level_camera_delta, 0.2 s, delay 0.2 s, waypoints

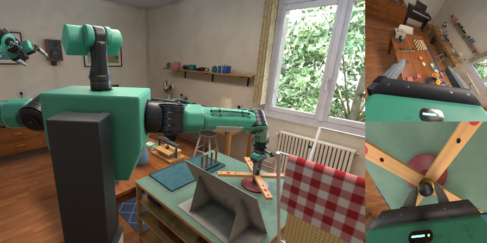R 483 672 1234, 0 100 0, -75 0 -66, 45. L -785 39 1218, 4 44 90, 90 -41 16, 110. Base. Camera 786, 1 29 96, 100 -3 0

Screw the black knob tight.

R500499501500400500500 L499500500 B500500500
